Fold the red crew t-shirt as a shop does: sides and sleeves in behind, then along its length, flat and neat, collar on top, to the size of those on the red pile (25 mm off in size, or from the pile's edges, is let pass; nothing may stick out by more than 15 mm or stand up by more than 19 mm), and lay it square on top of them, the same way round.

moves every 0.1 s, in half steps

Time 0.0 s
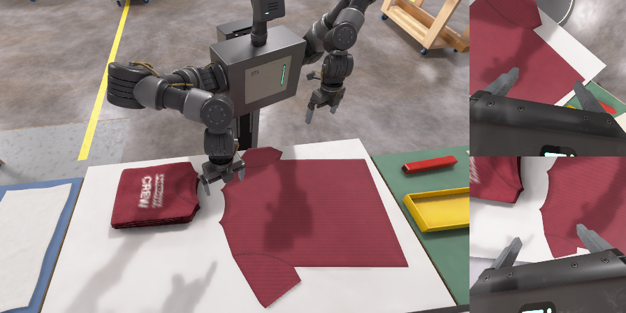C552 R486672355500600500589500545110e431591381 L578665425500600500589500545110e607560474

hold
B500500498
B500500493
B500500486
B500500479
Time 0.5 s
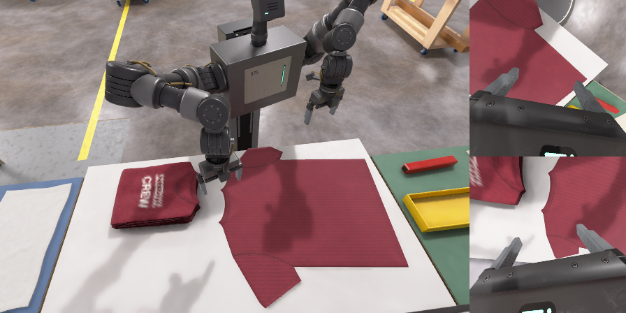C552 R483672356500600500590500543110e429591383 L576665424500600500590500543110e607560472

R497500499 B500500472
B500500465
B500500458
R498500501 B500500452
B500500446
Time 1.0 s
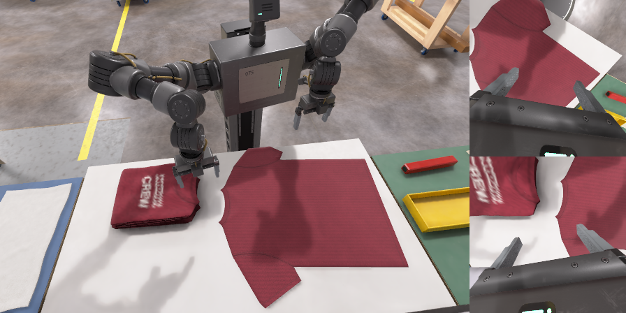C552 R462672362500600500596500529110e414591395 L565665416500600500596500529110e603560460

L497500499 B500500441
R498500501 B500500436
B500500431
B500500427
R498498501 B500500423
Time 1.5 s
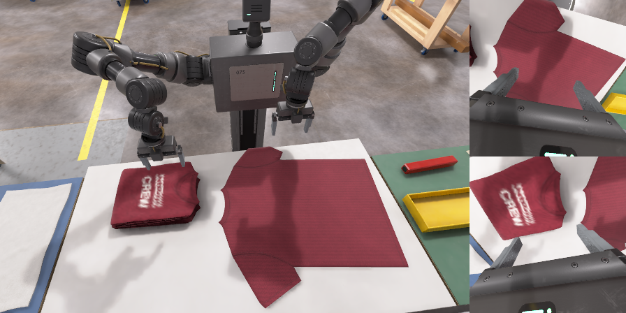C552 R431672379500600500600500505110e393591422 L543665406500600500600500506110e591560441

R499498503 B500500419
B500500416
B500500413
B500500412
B500500411
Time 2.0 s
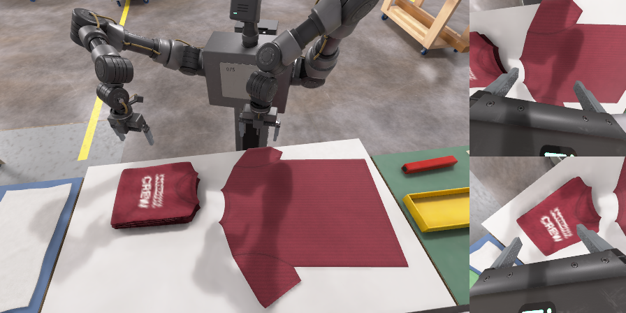C552 R398672411500600500597500475110e375591462 L513665402500600500597500475110e570560421

B500500412
B500500411
B500500412
B500500411
B500500414
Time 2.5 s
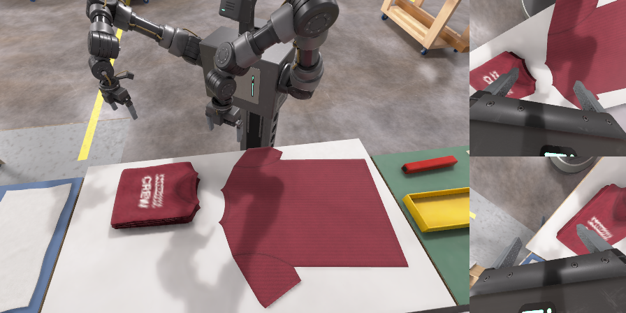C552 R377672452500600500584500446110e371591508 L483665407500600500584500446110e543560407

B500500417
B500500420
B500500423
B500500427
B500500431
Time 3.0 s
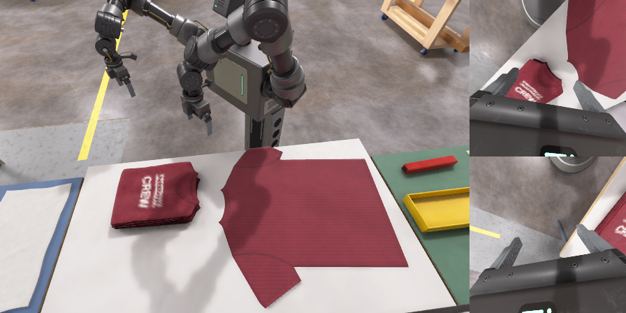C552 R369672492500600500566500425110e379591548 L459665419500600500566500425110e516560403

B500500436
B500500442
B500500448
R501500497 B500500453
B500500460
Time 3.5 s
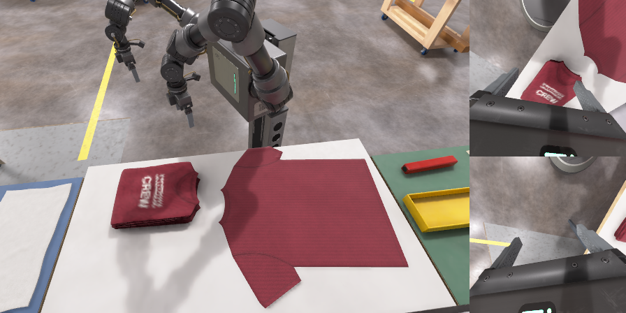C552 R371672520500600500550500413110e392591575 L445665432500600500550500413110e497560405

L502500499 B500500467
B500500473
R501498497 B500500480
B500500488
R499498496 L501500497 B500500494
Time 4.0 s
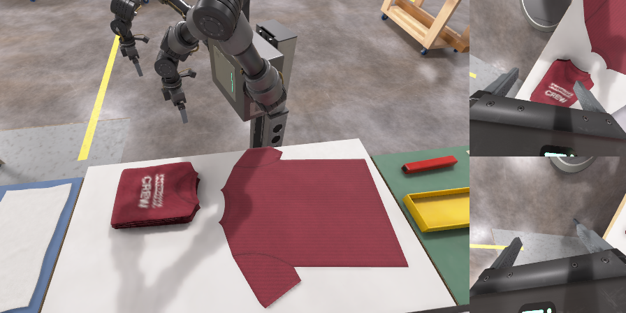C552 R372672531500600500543500410110e399591585 L440665437500600500543500410110e488560407

R501500497
hold
hold
hold
hold
B494500500
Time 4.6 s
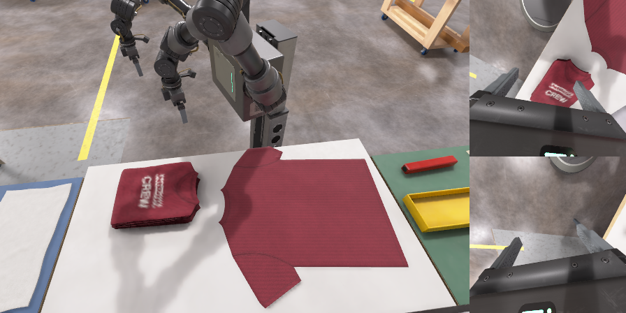C552 R373672531500600500543500410110e399591585 L440665437500600500543500410110e488560407

B483500500
B469500500
B457500500
B447500500
B440500500
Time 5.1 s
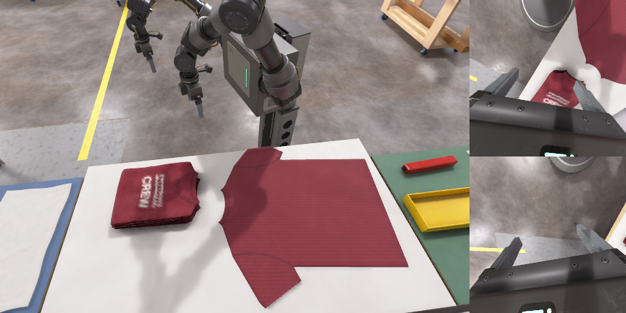C552 R391672539500600500543500410110e414591593 L458665446500600500543500410110e503560414

B434500500
B433500500
B435500500
B442500500
B449500500
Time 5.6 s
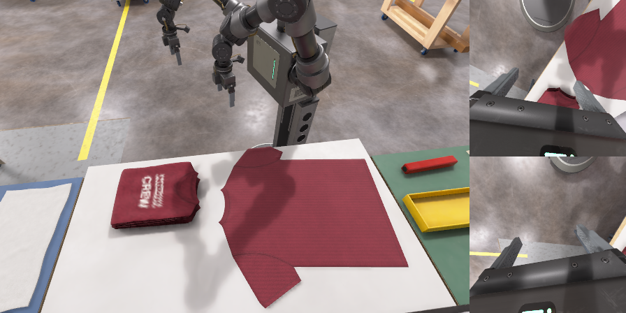C552 R421672554500600500543500410110e444591607 L488664460500600500543500410110e533560428

B460500500
B472500500
B486500500
B496500503
B500500510
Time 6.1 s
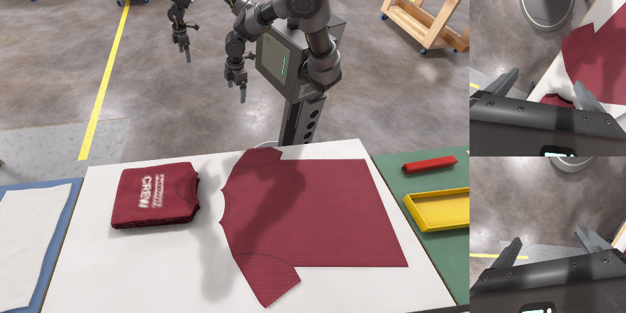C552 R429672558500600500543500410110e456591612 L497665464500600500543500410110e545560434

B500500520
B500500529
R505496497 L506498498 B500500538
B500500547
B501500555
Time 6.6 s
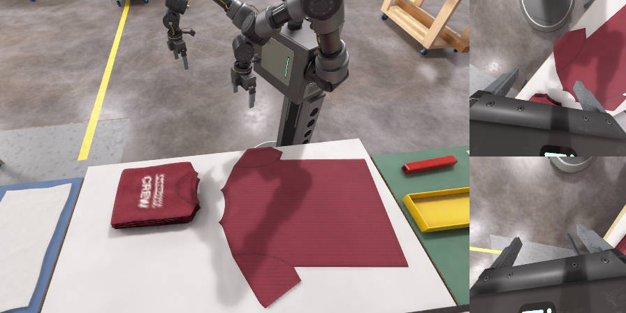C552 R426672541500600500553500415110e447591599 L504665456500600500553500415110e555560431

B501500563
L501500497 B500500569
R502500499 B500500575
R503498498 B500500578
B500500582
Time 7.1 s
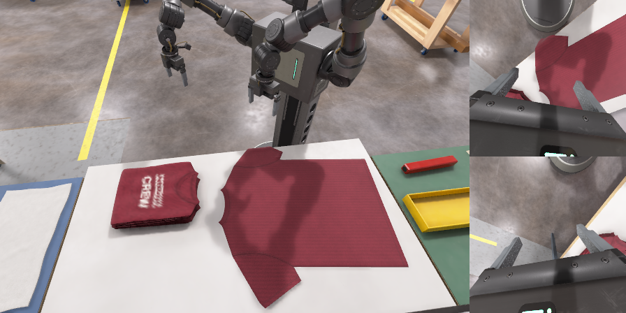C552 R427672500500600500574500433110e432591565 L526665440500600500574500433110e579560430

B500500585
B500500586
B500500587
R503498501 L503500501 B500500584
B500500584
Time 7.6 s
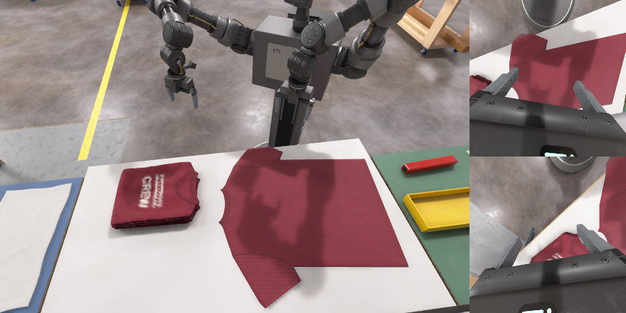C552 R440672461500600500590500456110e427591521 L551665431500600500590500456110e608560437

B500500580
B500500576
B500500570
B500500564
R499500503 B500500558
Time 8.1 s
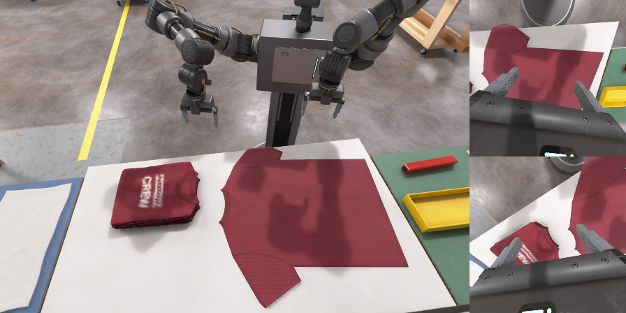C552 R464672427500600500599500484110e433591483 L579665429500600500599500484110e630560450

B500500550
L498500501 B500500543
R498500501 B500500534
B500500524
R497500502 B500500514
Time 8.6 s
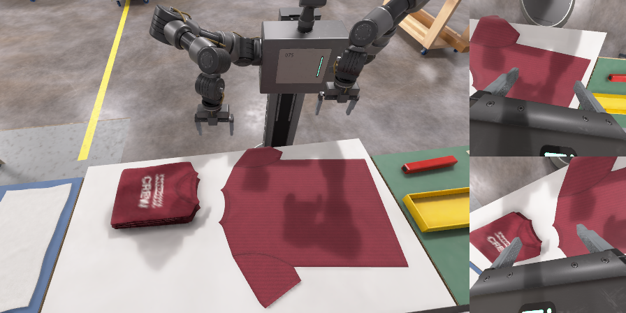C552 R477672414500600500600500496110e441591464 L591665431500600500600500496110e640560459

R495500503 L496498501
hold
hold
hold
hold
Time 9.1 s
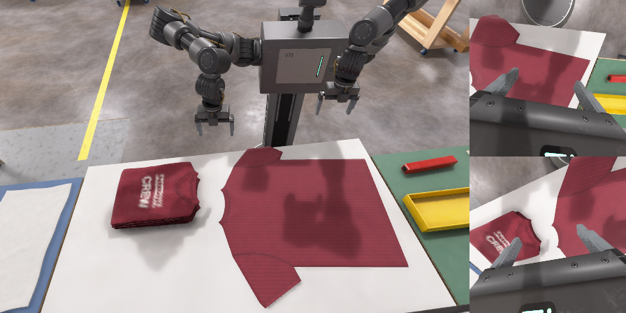C552 R477672414500600500600500497110e441592463 L591665431500600500600500497110e640560459

R503502501500498500500 L504502499
R503504501500494500500 L504502499500498500500e512508489
R506510501500490500500 L509506499500496500500e519512482
R509514499500484500497 L515508497500494500497e524514479
R513522501500478500500 L524512496500494500500e529516475
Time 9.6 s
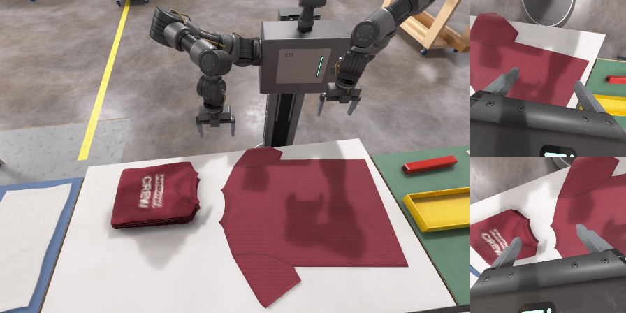C552 R478674414500600500600500505107e441592462 L593666430500600500600500500110e643561457

R517526503500472500495 L527516497500492500494e538522470
R518530505500466500500 L532518498500490500500e543528466
R521532505500460500497 L535522495500486500497e545532467
R522536507500460500500 L542524494500484500500e542528476
R523536506500460500497 L545528491500484500496
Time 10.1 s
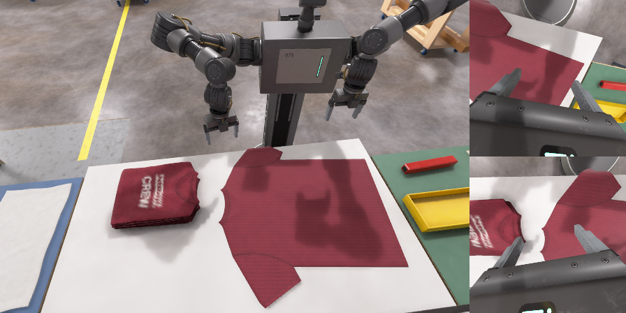C552 R482682415500600500595500531101e442594458 L601670429500600500600500508101e653568450

R523534509500460500500 L549530494500482500500
R524532510500458500497 L552534494500480500496e543526481
R523532513500458500500 L550534493500480500500e544532480
R524532510500458500496 L550536493500480500496e546538476
R523532513500460500500e502520482 L548536492500480500500e548546475
